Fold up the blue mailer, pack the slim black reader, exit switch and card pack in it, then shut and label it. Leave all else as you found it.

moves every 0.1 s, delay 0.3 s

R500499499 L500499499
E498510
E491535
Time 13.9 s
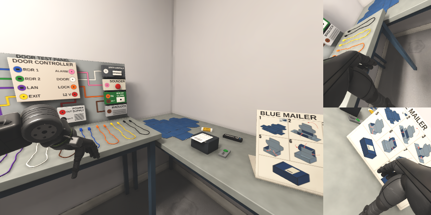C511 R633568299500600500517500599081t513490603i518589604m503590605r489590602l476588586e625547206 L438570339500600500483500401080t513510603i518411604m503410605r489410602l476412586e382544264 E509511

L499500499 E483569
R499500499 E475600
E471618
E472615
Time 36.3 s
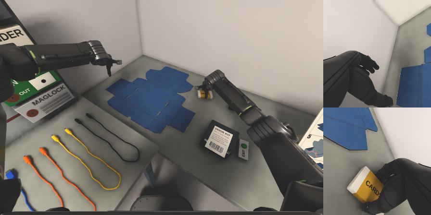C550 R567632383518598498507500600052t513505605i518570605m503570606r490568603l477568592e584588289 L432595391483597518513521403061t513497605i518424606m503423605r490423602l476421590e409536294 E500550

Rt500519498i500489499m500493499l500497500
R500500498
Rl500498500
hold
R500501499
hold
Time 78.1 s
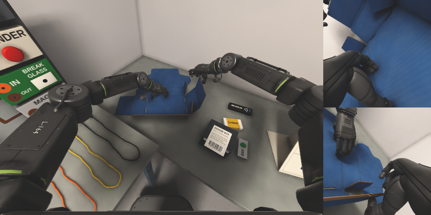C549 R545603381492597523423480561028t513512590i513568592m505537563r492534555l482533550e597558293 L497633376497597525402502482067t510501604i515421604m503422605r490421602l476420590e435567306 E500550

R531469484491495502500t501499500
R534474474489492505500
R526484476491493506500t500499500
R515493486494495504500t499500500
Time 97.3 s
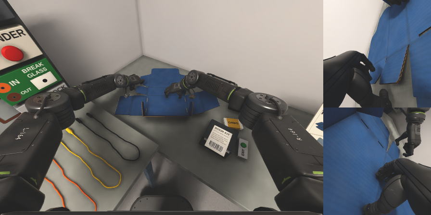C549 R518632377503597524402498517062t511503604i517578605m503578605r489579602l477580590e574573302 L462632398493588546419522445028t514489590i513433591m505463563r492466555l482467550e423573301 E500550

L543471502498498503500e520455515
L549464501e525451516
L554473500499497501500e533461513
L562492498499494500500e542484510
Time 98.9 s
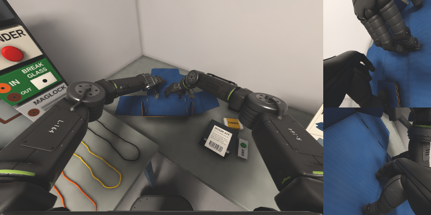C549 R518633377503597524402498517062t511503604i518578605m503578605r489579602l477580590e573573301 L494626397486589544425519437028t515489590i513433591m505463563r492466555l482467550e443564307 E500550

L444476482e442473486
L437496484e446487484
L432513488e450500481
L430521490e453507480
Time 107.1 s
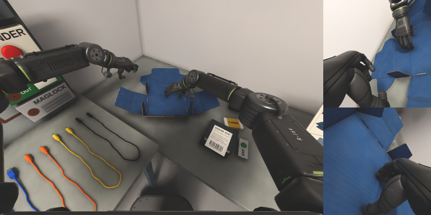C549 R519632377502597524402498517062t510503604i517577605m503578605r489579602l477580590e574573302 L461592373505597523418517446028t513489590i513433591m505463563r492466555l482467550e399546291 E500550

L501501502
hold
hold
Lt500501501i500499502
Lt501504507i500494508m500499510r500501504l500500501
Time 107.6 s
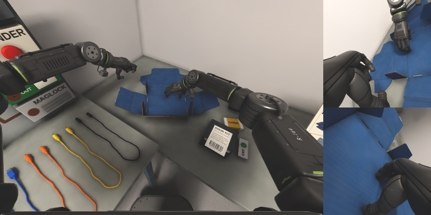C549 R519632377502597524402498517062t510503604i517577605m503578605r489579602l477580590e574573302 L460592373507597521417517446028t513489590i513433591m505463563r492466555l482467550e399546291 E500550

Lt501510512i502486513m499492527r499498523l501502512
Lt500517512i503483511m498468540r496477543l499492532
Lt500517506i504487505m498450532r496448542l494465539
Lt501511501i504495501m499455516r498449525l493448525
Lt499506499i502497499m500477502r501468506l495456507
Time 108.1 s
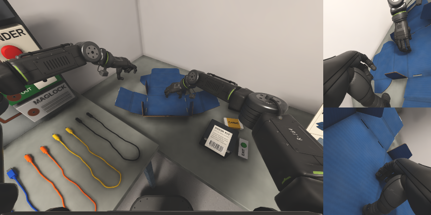C549 R519632377502597524402498517062t510503604i517577605m503578605r489579602l477580590e574573302 L460592373507597521417517446058t514502604i515415605m504447598r490458589l483467572e399546291 E500550

Lm500490499r502486498l499475496
Lr501493498l500489495
L501501501t500496501i500501500m500501500r500497499l501499500
L509503493497496498500t500489501i500506500m500509500r500506500l500506503
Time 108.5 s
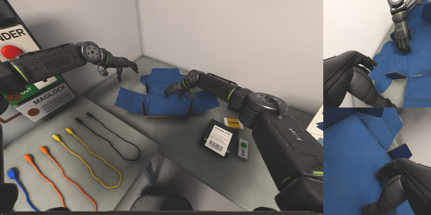C549 R519632377502597524402498517062t510503604i517577605m503578605r489579602l477580590e574573302 L460592373507597521417517446080t513511603i517413605m503413605r490415603l476417589e399546291 E500550

L520505481494490494500t500487501i500510500m500512500r500512500l500510504
L530507470492484491500t500487500m500512500r500511500l500509503e495481493
L535507465491481490500t500488500i500509499m500512500r500511500l500510502e497477494
L536508463490481489500t500487500i500511500m500512500r500511500l500512501e501475496
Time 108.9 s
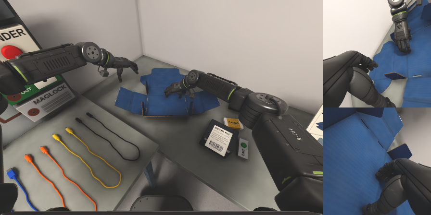C549 R519632377502597524402498517062t511503604i517577605m503578605r489579602l477580590e574573302 L462592371508598520420518443069t513502604i517420606m503419605r490418602l476421590e398545290 E500550

L537508462489481488500t500486500i500512500m500512500r500511500l500513500e502482498
L537509462489481488500t500489500i500512500m500512500r500512500l500504500
L537509462489480488500t500495500i500503500m500502500r500506500l500501500
L535512464492480489500t500502500i500501500m500501500l500501500
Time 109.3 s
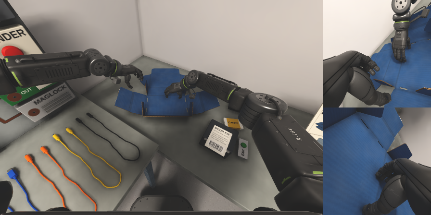C549 R519632377502597524402498517062t510503604i517577605m503578605r489579602l477580590e574573302 L473594359515598513436519426041t513487604i517433605m503433605r490432602l477435592e398538289 E500550

L534517468496479489500t500499500i500503500m500502500r500503500l500503500
L532523472500479489500t501487497i500509499m500506499
L531526475504478489500t499500500i500501500m500501500r500501500l501500500
L531529477506478489500t500496499i500503499m500502499r500501500l500501500
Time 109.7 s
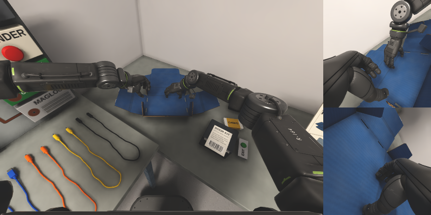C549 R519633377502597524402498517062t510503604i517577605m503578605r489579602l477580590e573573302 L484598346524597507455518412032t513483605i517438605m503438605r490438602l476438592e398541290 E500550

L530530478508478489500t499505501i500498500m500499500
L531531478508479489500l500501500e530551515
L530530477508479489500m500500501e536550514
L524523482506483491500
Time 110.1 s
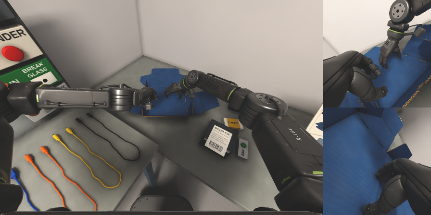C549 R519633377502597524402498517062t510503604i517578605m503578605r489579602l477580590e574573302 L494607339532593519480526406023t513478604i517442605m503441605r490440602l477439592e403557294 E500550

L515514489
L507507497502495498500
hold
hold
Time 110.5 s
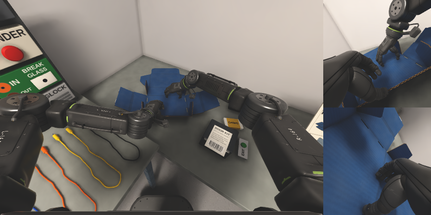C549 R518632377503597524402498517062t510503604i517578605m503578605r489579602l477580590e573573302 L502614332536588532501534406026t512480604i517441605m503441606r490441602l477439592e412570297 E500550

hold
L503509505t500497500i500502500m500505499r500504500l500504500
L507517508t500495500i500504500m500506499r500506500l500505500
L509525510l500505500
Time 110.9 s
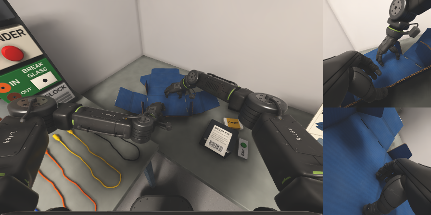C549 R519632377503597524402498517062t510503604i517578605m503578605r489579602l477580590e573573302 L502615332536587534503535406026t512480604i517441605m503441606r490441602l477439592e413571298 E500550

L510526511t500496500i500504500m500505500r500506500l500506500
L507520508t500497500i500504500m500504500r500506500l500506500
Lt500496500m500504500r500506500l500506500
L502505503t500496500i500504500m500505500r500506500l500506500
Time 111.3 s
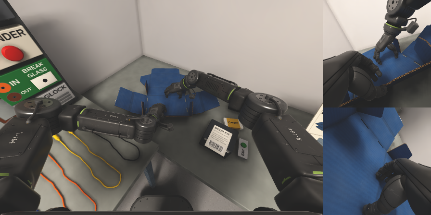C549 R518632377503597524402498517062t510503604i517578605m503578605r489579602l477580590e573573302 L505621334536587533503535406017t512475604i517445605m503447605r490447602l477445592e416574298 E500550

L501502502t500496500i500504500r500506500l500506500
Lt500496500m500504500r500500499l500505500
Li500504500m500505500r500499499
Lt500501500i500504500m500505500
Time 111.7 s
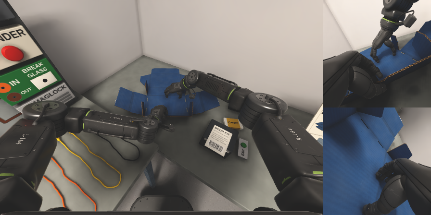C549 R519632377503597524402498517062t510503604i517578605m503578605r489579602l477580590e573573302 L506623336536587534503535406007t513471604i517450605m503453605r490454603l476453592e417576298 E500550

Lt500501500i500504500m501500500
L500501502500500500500i500504500
Lt501497499i500502500m500502499l501501499
Lt502483494i500506497m500506498r500501500l501502499
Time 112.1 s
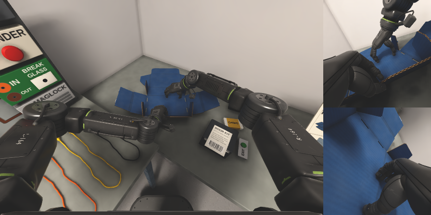C549 R519632377503597524402498517062t510503604i517578605m503578605r489579602l477580590e573573302 L506623336536587534503535406005t512472605i517454605m503455606r490453602l476455592e417576298 E500550

L501502502t504471487i499512494m500510496r500503499
Lt505465481i499515491m501512494r500504498
Lm501513493l501502499
Lt505468482m502514493
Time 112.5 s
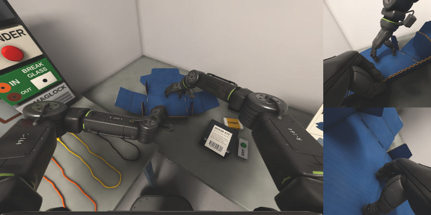C549 R518632377503597524402498517062t510503604i517578605m503578605r489579602l477580590e573573302 L506623336536587534502535407000t513469604i517458604m503455606r490453602l477456592e417576298 E500550

Li499513493
Ll500502499
hold
hold
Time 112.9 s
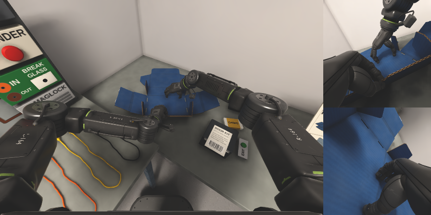C549 R519632377503597524402498518062t510503604i517578605m503578605r489579602l477580590e573573302 L506623336535587534502536407000t513468604i518458604m505455606r489454601l477456592e417576298 E500550

L501500506493502501500e499490503
L501497511487504501500e498481505
L501495516483506502500e497473507
L501494518481506502500e498471507
L501495519482506501500e501472507
L501496521483506501500e502476506
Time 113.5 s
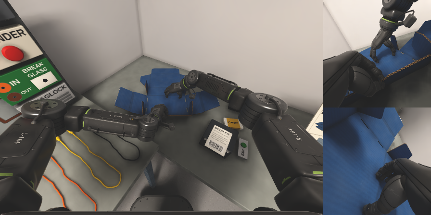C549 R519633377503597524402498518062t510503604i517578605m503578605r489579602l477580590e573573302 L506623337535589527499530404000t513468604i519458604m504456606r489455601l477456591e417572299 E500550

L501497521484505501500
L501498521486505501500
L502499516490503501500
Li497516492m500512493l500500501
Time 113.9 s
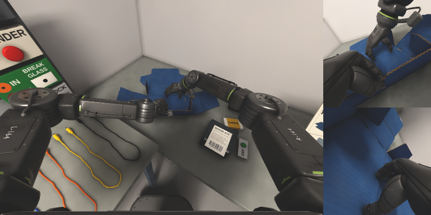C549 R519633377503597524402498518062t510503604i517578605m503578605r489579602l477580590e574573302 L506621342535593508492511401000t514467604i519458604m504457605r490456600l477458591e417564301 E500550

L501500505498501500500
L501500504
hold
hold
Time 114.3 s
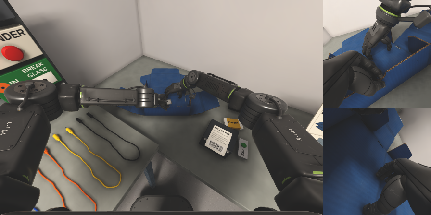C549 R519632377503597524402498517062t510503604i517578605m503578605r489579602l477580590e574573302 L506620345534594496489500401000t514467603i518457604m504458605r490457600l477457591e418561302 E500550

L501502504l500501500
L501505503
L501508503
L501510503
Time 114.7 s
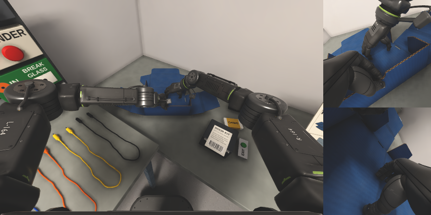C549 R519632377503597524402498518062t510503604i517578605m503578605r489579602l477580590e574573302 L506620346534594496488500401000t514467604i517457604m504458605r490457600l477458592e418561302 E500550

L501511503
Lm500511493l500501500
R502515502 Lt504468482i499515492m500509495
hold
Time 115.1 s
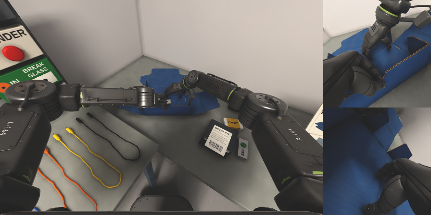C549 R519633377503597524402498518062t510503604i517578605m503578605r489579602l477580590e574573302 L506621346534594496488500401000t514467604i517457604m504458605r490457600l477458592e418562303 E500550

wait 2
R503494501t503505501i501495501m500495500r500490500l500491502 L501511504
R505473502499500498500t503511501i501492501m500494500 L501512504
R508454505501498497500t504518500i501488501m500492500 L501512503
R513441508505497497500t502517498i500490499m500494499r500496500l500497500e517467502
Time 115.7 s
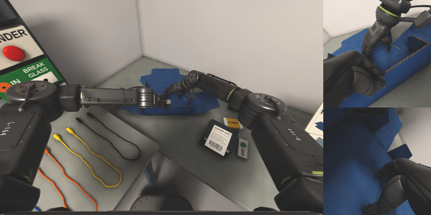C549 R519633377503597524402498518061t509504604i516578605m503577605r489578602l477578591e574573302 L506621346535594497488501401000t515467604i518458604m504458605r490457600l477459592e418562303 E500550

R522443513510494497500t501515497i500490499m500492499r500494500l500495500e517471500 L500510499
R525456516511493498500t500497500i500499500m500497500r500495500l500496500
R519474513t499497501i500496500m500493500r500495500l500495500
R511488507i500496500m500496500r500495500l500495500 L500509499
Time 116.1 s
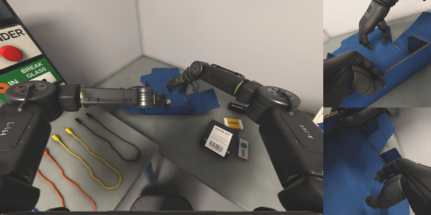C550 R522617378505596528401501515031t513523603i517564605m503568605r490568602l477569592e579565301 L506621346535594496488501401000t515467604i518458604m504459605r490457600l477459592e418562301 E500550

Rm500496501r500495500 L500510499
Rm500496500r500496500l500496500
Rt501505499i500498500m500499500l500498500
R500499500t500501500i501500500m500497500
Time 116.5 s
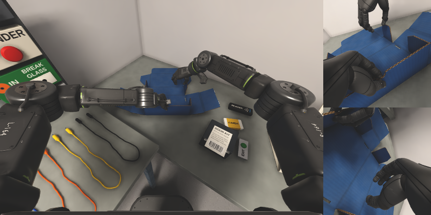C550 R527611382504594535401501510029t512519604i517560605m503562605r490562602l477563592e581562301 L506621346535594496488501401000t515467604i518458604m504459605r490457600l477459592e418562301 E500550

R502493502502499500500t501505499i500498500m500499500
R508491505504498501500t500498500i500501500m500500501
R525499511507496501500m500499500
R537508514508494500500t500497501i500501500
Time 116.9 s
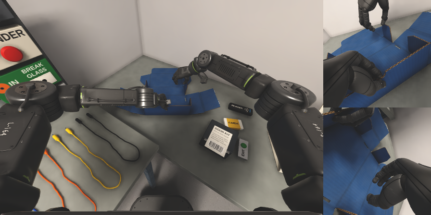C550 R527609382504593536400501510024t513523604i518558605m503560605r490559602l477561592e581562301 L506621346535594497488501401000t515467604i518458604m504459605r490457600l477459592e418562301 E500550

R533511511507495500500
R520507506
hold
hold
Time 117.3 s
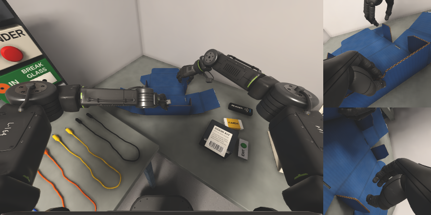C550 R536610385502591542400500505027t513520604i517559605m503559605r490559602l477561592e583564299 L506621346535594497488501401000t515467604i518458604m504458605r490457600l477459592e418562301 E500550

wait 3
R500501501
R500501502
hold
hold
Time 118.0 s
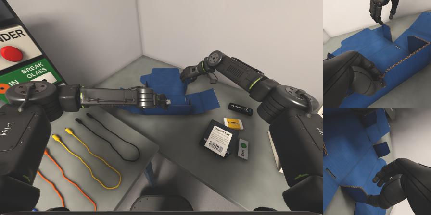C550 R538611386501590544400500504027t513520605i517559605m503559605r490559602l477561592e584565299 L506621346535594497488501401000t515467604i518458604m504458605r490457600l477459592e418562301 E500550

hold
R500506503t500502500m500499500r500499500l500499500
R500512507t500505500i500496500m500495500r500495500l500495500
R500517510t500505500
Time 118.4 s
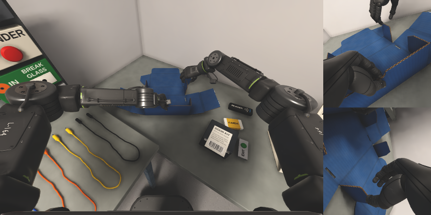C550 R538611386501590544400500504027t513520605i517559605m503559605r490559602l477561592e583565299 L506621346535594497488501401000t515467604i518458604m504458605r490457600l477459592e418562301 E500550

R501519511t500505500i500496500m500495500r500495500l500495500
R501519510t500505500i500496500m500495500r500495500l500495500
R501518510500501499500t500504500i500496500m500495500r500495500l500495500
R501514507t500505500i500496500m500495500r500495500l500494500
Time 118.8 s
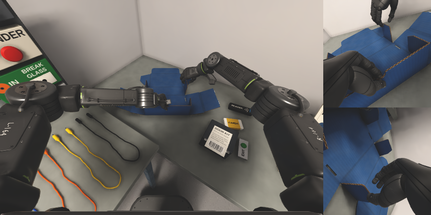C550 R538615389501590544400500504017t513525605i517555605m503554605r490555602l477556592e579567301 L506621346535594497488501401000t515467604i518458604m504458605r490457600l477459592e418562301 E500550

Rt500505500i500495500m500495500r500495500l500494500
R500503502500500500500t500505500i500495500m500495500r500495500l501494500
Rt500505500i500495500m500495500r500495500l501494500
Rt500505500i500495500m500495500r500495500
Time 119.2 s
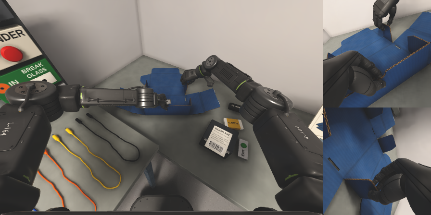C550 R538620391502590544400500504007t513530605i517551605m503548605r490549602l476550592e573569302 L506621346535594497488501401000t515467604i518458604m504458605r490457600l477459592e418562301 E500550

Rt499500499i500495500m500500499
Rt500507498i500498499m500498499r500498499l500497500
R500501500t501517493i500494497m500496497r500497499
Rt503526488i499491495m501493497r501497498
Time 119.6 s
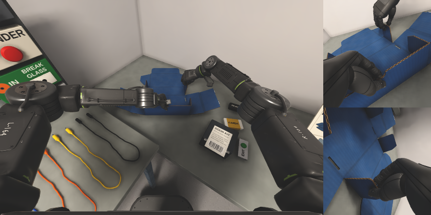C550 R538620392502590544400500504001t513531605i517544606m503545606r489544603l477544592e572569302 L506621346535594497488501401000t515467604i518457604m504458605r490457600l477459592e418562301 E500550

Rt503527487i499489495m501492496r501496498
Rr501495498
Rt503525488r501496498
R501499496503501500500
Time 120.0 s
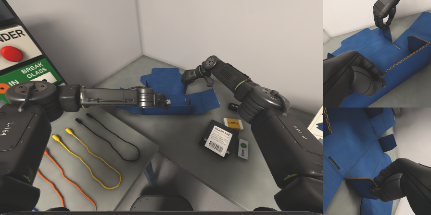C550 R538620392502590544400500504000t513534605i517544605m504544605r489544603l477542592e572569302 L506621346535594497488501401000t515467604i518458604m504458605r490457600l477459592e418562301 E500550

R501496487509501500500r501495498
R500495478515500499500e558502476
R499496471518500500500e560501472
R498499467517499500500e552499472
R497504466513499501500
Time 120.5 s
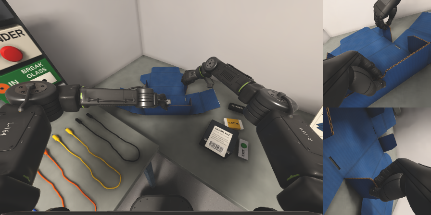C550 R538619389503586551400501505000t513534605i517544605m504544605r490544602l477542592e582570299 L506621345535594496488501401000t515467604i518458604m504459605r490457600l477459592e418562301 E500550

R497508467508499501500 L500510500
R497513469
R498518473
R499522476498500500500t508526487i500490495
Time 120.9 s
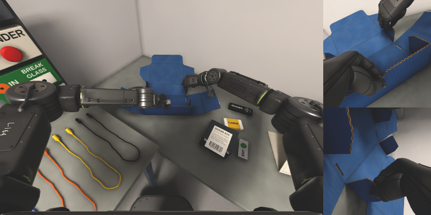C550 R537618380503576565400500504000t510534604i517544605m504544605r490544602l477542592e596569291 L506621346535594496488501401000t515467604i518458604m504458605r490457600l477459592e418562301 E500550

R500524480496500500500
R501526484495500500500t511525488
R502526488494500500500t507525488r500496498 L500511500
R502524491493500500500m500493497l504497499
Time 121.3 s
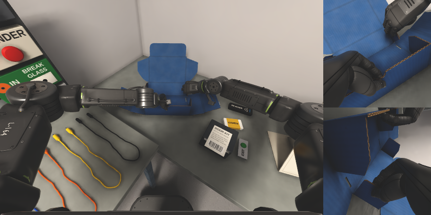C549 R537621373503575566400500504000t508534604i518544605m504544605r490544603l475542592e601570288 L506621346535594497488501401000t515467604i518457604m504458605r490457600l477459592e418562302 E500550

R502520495492500500500
R501518497491501500500 L500511501
R501516499492501500500
R501514499493501500500t507525488i499489495r501497499l499498499
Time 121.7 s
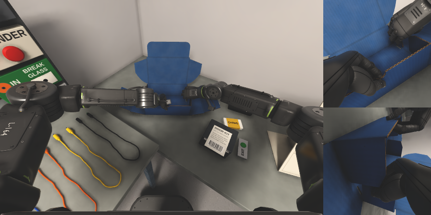C549 R537626369502578562400500504000t509534604i518544605m503544605r489544602l476543593e602572287 L506621346535594497488501401000t515467604i518457604m504458605r490457600l477459592e418562302 E500550

R502512500
R502510501496500500500
hold
hold
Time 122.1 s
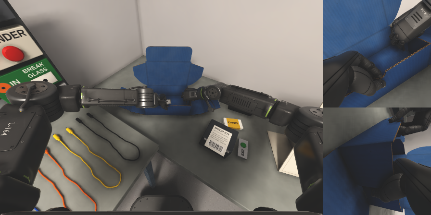C549 R537628368503582558400500504000t509534604i519544605m503544605r489544602l476543592e601572287 L506621346535594497488501401000t515467604i518457604m504458605r490457600l477459592e418562302 E500550

hold
hold
R503511500504501500500e502499499
R503512498510502499500e507500494
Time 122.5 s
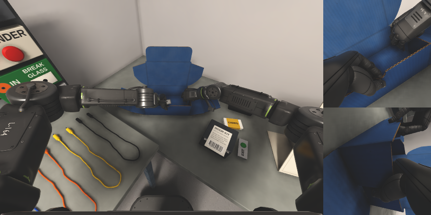C549 R537629368502582557400500504000t509534604i519544605m503544605r490544602l476543592e601572287 L506621346535594497488501401000t515467604i518457604m504458605r490457600l477459592e418562302 E500550

R503513496514503499500l501498499
R502512495515502499500
R502511496511501500500
hold
R501510497 L500511500
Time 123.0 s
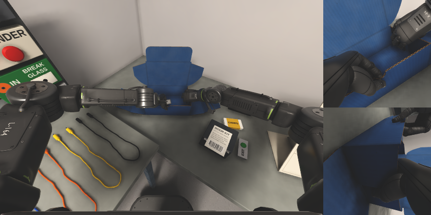C549 R537629367505573568400500506000t507534604i519544604m503544605r489545603l475544592e604572285 L506621346535594497488501401000t515467604i518457604m504458605r490457600l477459592e418562302 E500550

hold
hold
hold
hold
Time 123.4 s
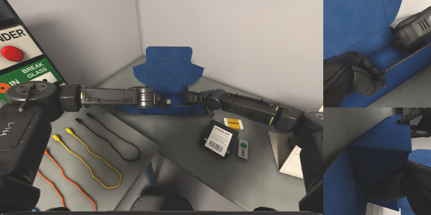C550 R537629367504570571400500507000t507534604i519544604m503544605r489545603l475544592e604573283 L506621346535594496488501401000t515467604i518457604m504458605r490457600l477459592e418562302 E500550

Rt509528486i498488495m501492496
Rt509529485i498488494r501495498
hold
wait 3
Ri494490496 L500510500t501483493i499508497m500505498
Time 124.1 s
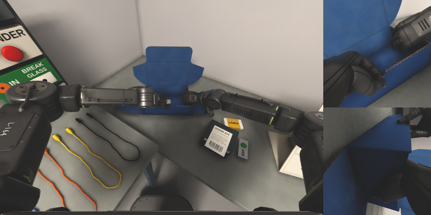C550 R537629367504570571400499507000t507533604i523542604m503544605r490544603l475544592e604573283 L506621346535594496488501401000t515467604i518457604m504458605r490457600l477459592e418562302 E500550

Lt500501500i500501500m500501500
L500509500i500499500m500499500r500499500l500499500
R503509498i497488494 L501506499t499501500i500499500m500498500r500498500l500498500
L501500499t499501500i500498500m500497500r500497500l500497500
L499495499t499501500i500497500m500497500r500496500l500496500
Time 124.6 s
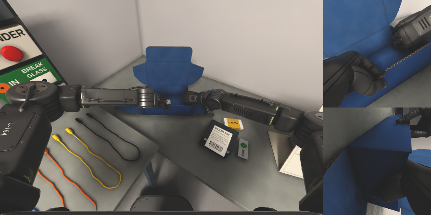C550 R537629366504571570400500507000t507534604i519544605m502544605r490544603l475544592e604573283 L506623346534594496488500401000t516469604i518456605m504457605r490457600l477459592e418562301 E500550

R502508498 L491478500t498508500i500489500m500489500r500491501l499489500
L481461500t498514500i500484501m500485500r500486502l499481500
L464455499500502502500t498518500i500481501m500482500r500482502l499480500e468466487
L451459496500504505500t499519500i499481500m500482500r500480501l499481501
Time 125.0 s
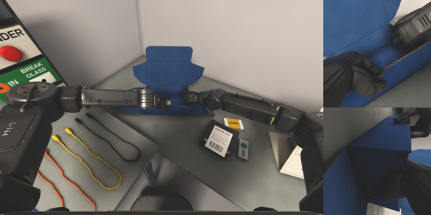C550 R537629366504571570400500507000t507534604i519543605m502544605r490544603l475544592e605573282 L505621345534594496489500401006t515472604i518452604m504453605r490452600l477454592e418562301 E500550

L441465495500506506500t499516500i499483500m499483500r500484501l500483499
L437471495500506507500m499487500r500488500l501488498
R502509498 L436479502501506508500
L437487511501505509500m500497500e469485473
